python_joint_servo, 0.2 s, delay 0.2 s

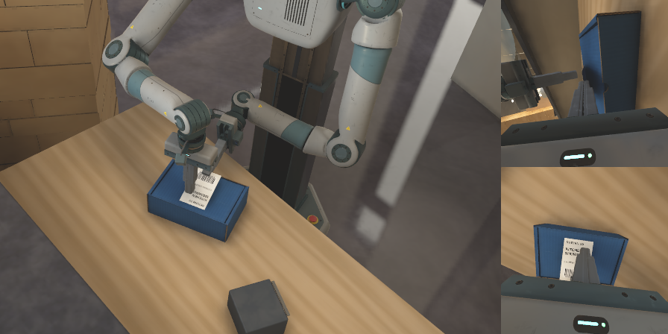R joints 53 14 -70 96 55 -101 63, 548 -9 124, 0 0 -100, 14 -99 0, 0. L joints 16 12 -87 106 -60 -97 -3, 462 -7 111, 96 14 -24, -24 -4 -97, 0. Torso joints 868. Base. Camera 1375 527 1262, -63 -28 -72, -50 86 10
right.servo_j([0.924, 0.251, -1.218, 1.676, 0.955, -1.770, 1.107])
right.gripper.move(0.000)
left.servo_j([0.283, 0.204, -1.513, 1.855, -1.045, -1.701, -0.060])
left.gripper.move(0.000)
torso.move(0.868)
base.move(0.000, 0.000, 0.000)

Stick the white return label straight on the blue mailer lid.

right.servo_j([0.895, 0.229, -1.258, 1.613, 0.913, -1.699, 1.092])
left.servo_j([0.277, 0.205, -1.515, 1.843, -1.049, -1.695, -0.048])
